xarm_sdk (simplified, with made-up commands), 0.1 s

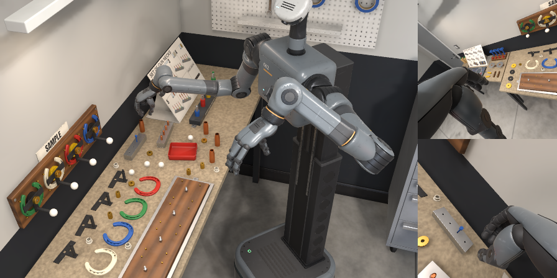R 485 -532 1024, -1 0 -100, 88 -47 -1, 20, tips 17 29 123, 25 65 125, 6 65 125, -13 40 67. L 472 381 1431, 0 0 -100, -100 0 0, 96, tips 17 13 122, 29 -106 123, 6 -107 125, -18 -107 121. Base. Camera 1005 1250 2318, -33 -71 -63, -89 45 -3
right.set_servo_cartesian([484.6, -532.4, 1023.6, -179.4, 0.4, 61.9])
right.set_gripper_position(176)
right.move_thumb(16.6, 28.7, 123.2)
right.move_index(25.2, 65.1, 124.8)
right.move_middle(5.6, 65.2, 124.7)
right.move_ring(-13.1, 40.3, 66.9)
left.set_servo_cartesian([472.0, 380.8, 1431.0, -180.0, 0.0, -90.0])
left.set_gripper_position(850)
left.move_thumb(16.9, 12.7, 121.9)
left.move_index(29.1, -106.0, 123.5)
left.move_middle(5.6, -106.9, 124.6)
left.move_ring(-18.0, -107.0, 121.0)
base.move(0.0, 0.0, 0.0)

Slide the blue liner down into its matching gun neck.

right.set_servo_cartesian([528.1, -520.2, 1013.5, -179.7, 0.1, 62.9])
right.set_gripper_position(175)
right.move_thumb(16.7, 29.0, 123.3)
right.move_index(25.2, 65.1, 125.0)
right.move_middle(5.6, 65.5, 124.7)
right.move_ring(-13.2, 40.3, 67.0)
left.set_servo_cartesian([472.1, 380.7, 1430.8, -180.0, 0.0, -90.0])
